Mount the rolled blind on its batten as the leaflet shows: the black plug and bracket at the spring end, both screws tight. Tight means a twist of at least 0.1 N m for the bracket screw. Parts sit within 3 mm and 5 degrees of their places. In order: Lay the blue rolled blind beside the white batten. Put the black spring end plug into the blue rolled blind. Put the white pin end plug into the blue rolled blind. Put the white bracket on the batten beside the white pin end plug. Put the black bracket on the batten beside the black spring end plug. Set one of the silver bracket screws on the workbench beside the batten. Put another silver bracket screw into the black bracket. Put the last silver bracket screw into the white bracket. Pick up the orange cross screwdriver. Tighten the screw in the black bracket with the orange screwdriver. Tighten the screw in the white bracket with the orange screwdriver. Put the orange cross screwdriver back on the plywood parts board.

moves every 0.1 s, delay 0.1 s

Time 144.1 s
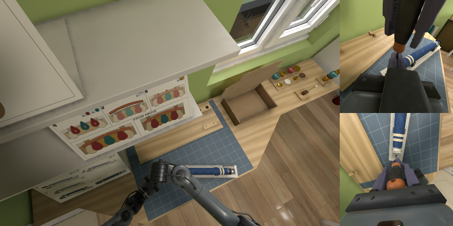C569 R491706249500600500546500411044e562651198 L492722250566521572574501432005e410641177 E500569

R500501500500450500500
R501501500499450500500
R500501500499450500500
R499500500500453500500 L500501500
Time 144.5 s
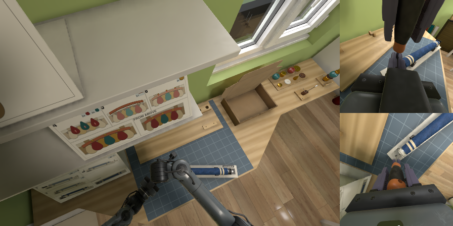C569 R491707249500600500592500460044e558651198 L492722250566521572574501432005e410641177 E500569

R500500500500459500500
R501501500500467500500
R500501500500477500500e499500501
R500500501500486500500
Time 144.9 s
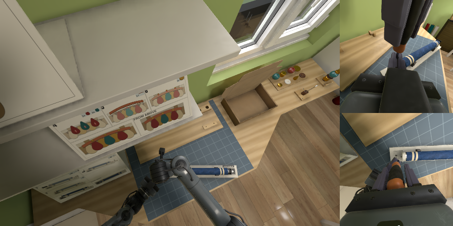C569 R491707249500600500598500517044e554651198 L492722250566521572573501432005e410641177 E500569

R500500500500493500500
hold
hold
R500500500500501500483
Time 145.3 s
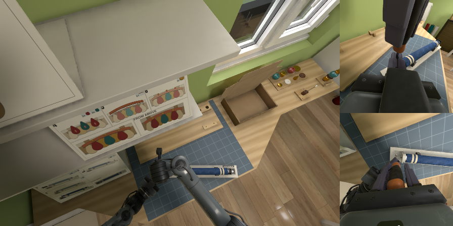C569 R491707249500600500596500527044e554651198 L492722250566521572573501432005e410641177 E500569

hold
hold
hold
hold
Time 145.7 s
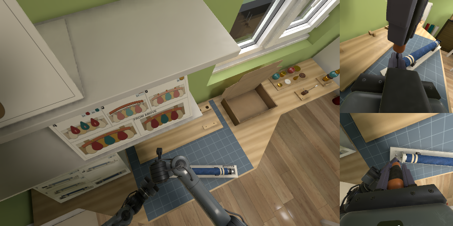C569 R491707249500600500596500526031e554651198 L492722250566521572573501432005e410641177 E500569

hold
R500500500500500500495 L500500500500500500509
hold
R500500500500504500500
R500500500500523500500
R500501500500544500500
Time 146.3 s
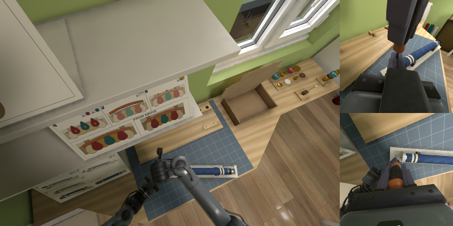C569 R491707249500600500598500519031e554651198 L492722250566521572573501432005e410641177 E500569

R500502500500553500500
R500502501500554500500
R500502500500553500500 L500500500
R500502500500554500500
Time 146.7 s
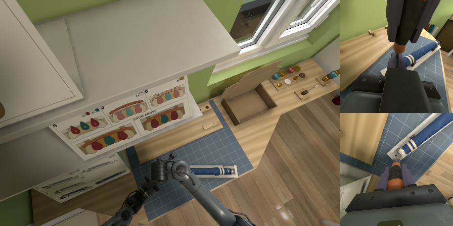C569 R491707249500600500576500435031e561651198 L492722250566521572573500432006e410641177 E500569

R501502500500554500500
R501502500500554499500
R501502500500554500500
R501502500500554500500
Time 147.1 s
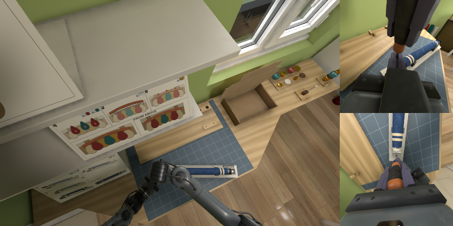C569 R491707249500600500512500401031e564651199 L492722250566521572573500432006e410641177 E500569

R500502500500554499500
R500502500500554499500
R501502501500554500500
R501502500500554500500
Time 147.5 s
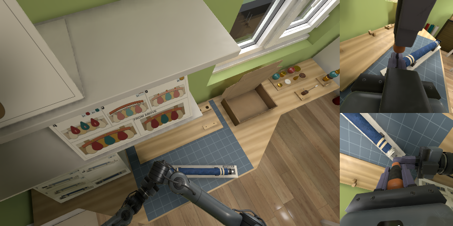C569 R491707249500600500427500432031e568651201 L492722250566521572573500432006e410641177 E500569

R501502500500554500500
R501502500500554500500 L500500500
R501502500500554500500
R500502500499554499500
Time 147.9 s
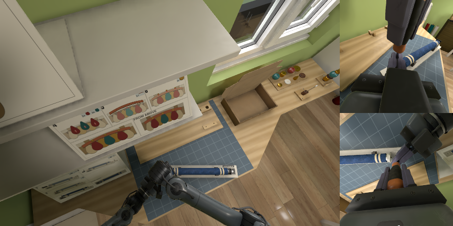C569 R491707249499600501400499508031e569651204 L492722250566521572573500432006e410641177 E500569

R500502500500554499500
R501502500500554500500
R501502500500554500500
R500502500500554500500
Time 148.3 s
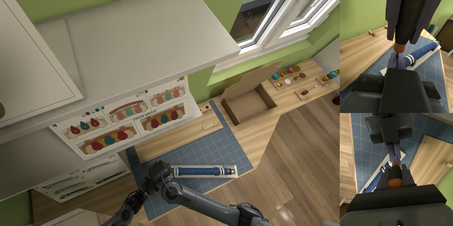C569 R491707249499600500432499573031e568651207 L492722250566521572573501432006e410641177 E500569

R500502500500554500500
R500502500500554500500
R500502500500554500500
R500502500500554500500
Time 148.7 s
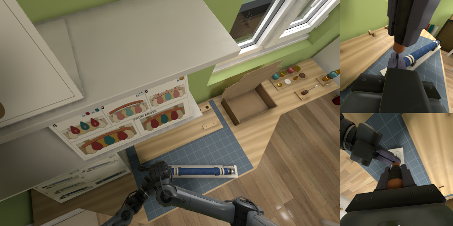C569 R491707249500600500508500600031e566651212 L492722250566521572573501432006e410641177 E500569

R500502500500554500500e494499508
R500502500500551500513e497500503 L500501500
R500502500500533500500
R500502500500514499500
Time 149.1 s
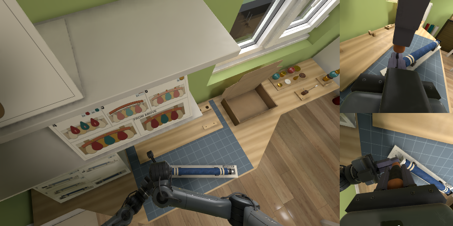C569 R491707249500600500575501566031e564651215 L492722250566520572573500432006e410641177 E500569

hold
L500500500
hold
hold
hold
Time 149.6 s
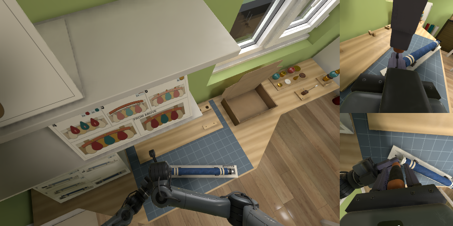C569 R491708249500600500579500561044e563650216 L492722250566521572573500432006e410641177 E500569

hold
R500500500500477500500
R500500500500454500500
R500500500500446501500
R500500500500446501500
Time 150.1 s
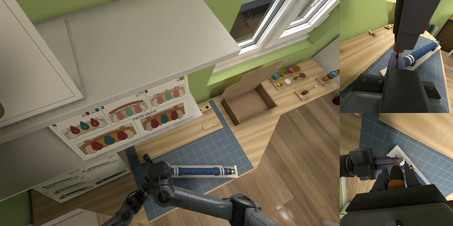C569 R491708249500600500535500594044e565651212 L492722250566521572573501432006e410641177 E500569

R500500500500446500500
R500500500500446500500
R500500500500446500500
R500499500500446500500
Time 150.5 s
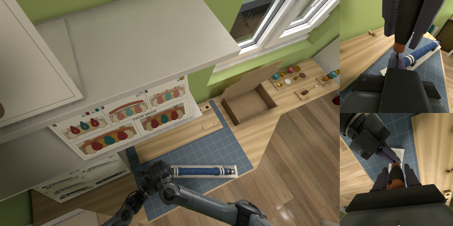C569 R491708249500600500463500593044e567651209 L492722250566521572573500432006e410641177 E500569

R500500500500446500500
R500500499499447501500
R500500500499447500500
R499500500500446500500
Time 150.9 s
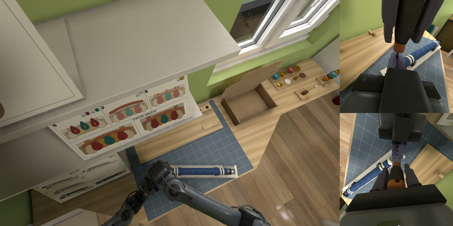C569 R491708249500600500403500525044e569651204 L492722250566521572573501432006e410641177 E500569

R500500500500446500500
R500500499500446500500
R500500500500446500500
R500500501499446500500
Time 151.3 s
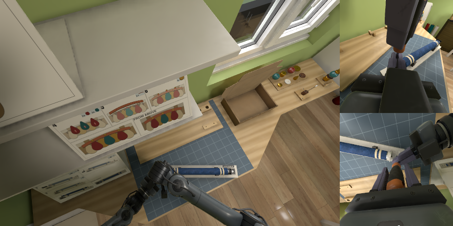C569 R491708249500600501411501454044e569651202 L492722250566521572573501432006e410641177 E500569

R500500500499446500500
R500500500500446500500
R500500500500446500500
R499500500500446500500
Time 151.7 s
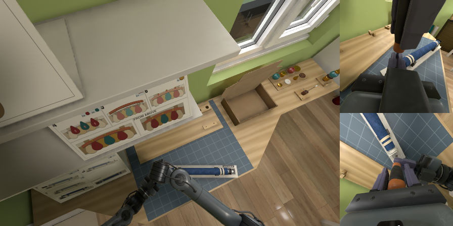C569 R491707249500600500485500401044e565651199 L492722250566521572573501432006e410641177 E500569

R500500500500446500500
R500499500500446500500
R500499500500447500500
R500500500500446499500e483499500
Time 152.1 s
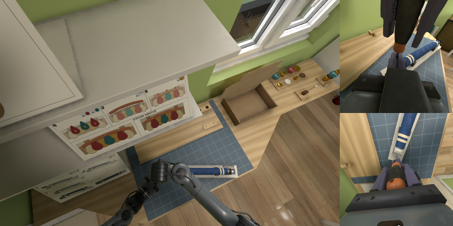C569 R491707249500600501555501417044e562651199 L492722250566521572573501432006e410641177 E500569

R500500500500446499500
R499500501500446500500
R501500500499447500500
R500500500499450500500e494499499
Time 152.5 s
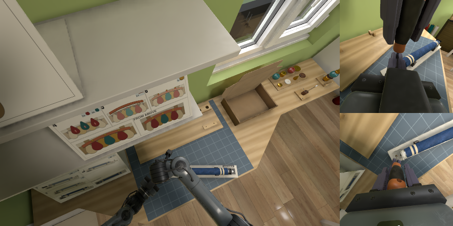C569 R491707249500600500600500496044e554651199 L492722250566521572573501432006e410641177 E500569

R499500500500469500500
hold
R500500500500499500500
R500500500500500500483
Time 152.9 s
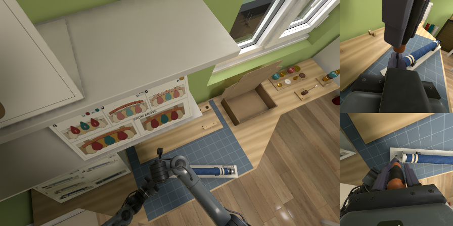C569 R491708249500600500597500523044e554651199 L492723250566521572573501432006e410641177 E500569

hold
hold
hold
hold
hold
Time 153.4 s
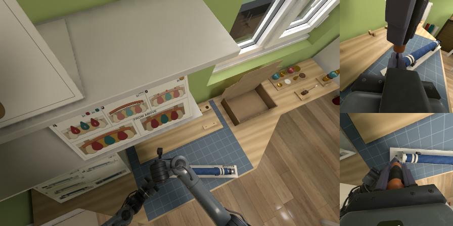C569 R491708249500600500597500523033e554651199 L492723250566521572573500432006e410641177 E500569

R500500500500504500492
R500500500500523500500
R500501500500544500500
R500501500500553500500
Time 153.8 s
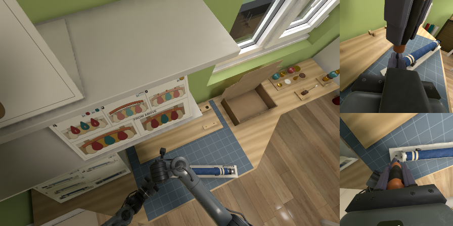C569 R491708249500600500600500498033e556651199 L492723250566521572573500432006e410641177 E500569

R500501500500554500500
R500501500500554500500
R500502500500554500500
R500502500500554500500
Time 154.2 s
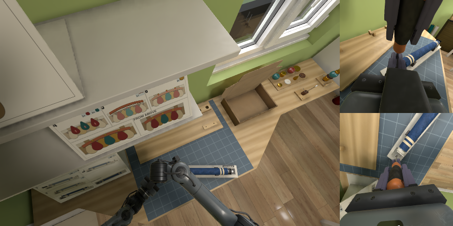C569 R491708249500600500558500418033e562651199 L492723250566521572573500432006e410641177 E500569

R500502500500555500500
R501502500500555500500
R501502500500554500500
R501502500500554500500 L500501500
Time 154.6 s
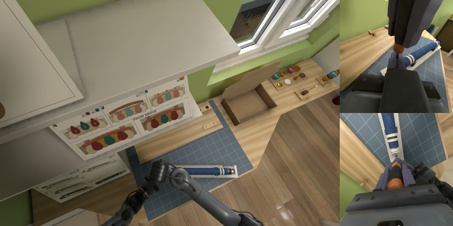C569 R491708249500600500488500401033e565651200 L492723250566521572573500432006e410641177 E500569

R501502500500554500500
R501502501500554500500
R500502501500555500500
R500502500500554499500
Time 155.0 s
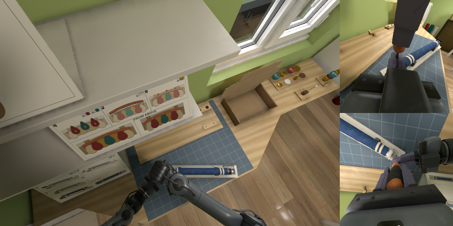C569 R491708249499600500418499442033e568651201 L492723250566521572573500432006e410641178 E500569

R501502500500554499500
R501502500500554500500
R501502500500555500500
R501502500500555499500
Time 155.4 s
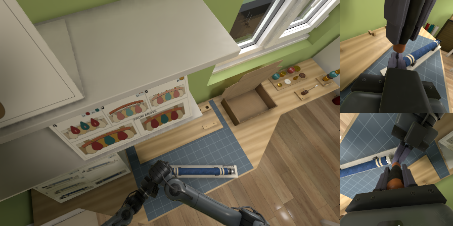C569 R491708249499600500402499522033e569651204 L492723250566521572573500432006e410641178 E500569

R501502500500554499500
R501502500500554499500 L500500500
R501502500500554499500
R501502500500554499500
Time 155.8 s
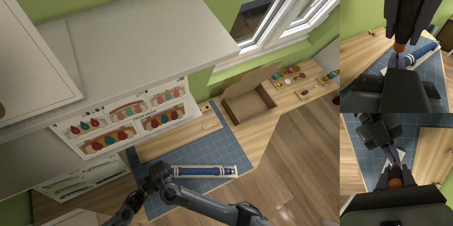C569 R491708249499600500451499587033e568651208 L492723250566521572573500432006e410641178 E500569

R501502500500554500500
R501502500500555500500
R500502500500554499500
R500502500500554499500e494500508
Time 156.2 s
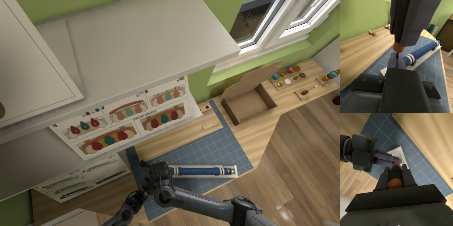C569 R491708249500600500542500591033e564651214 L492723250566521572573501432006e410641178 E500569

R501502500500551500511
R501502500500534500500
R500502500500514500500
hold
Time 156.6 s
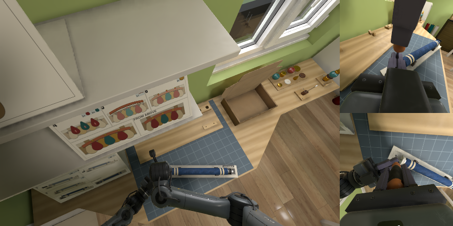C569 R491708249500600500581500559033e563651216 L492723250566521572573500432006e410641178 E500569

hold
hold
R499500500500500500500
hold
hold
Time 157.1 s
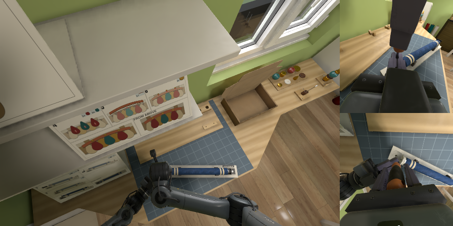C569 R491708249500600500582500558044e562651215 L492723250566521572573500432006e410641178 E500569

R500499500500476500500
R500499500500453500500
R501500500500446500500
R500500500500446500500
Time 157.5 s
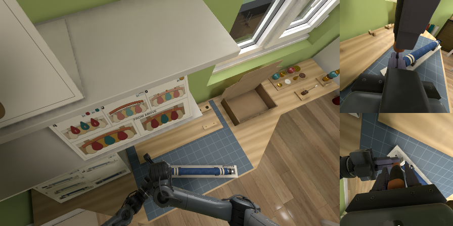C569 R491708249500600500548500588044e564651213 L492723250566521572573500432006e410641178 E500569

R500500500500446500500
R500500501500446500500
R500500500500446500500
R500500500500446500500
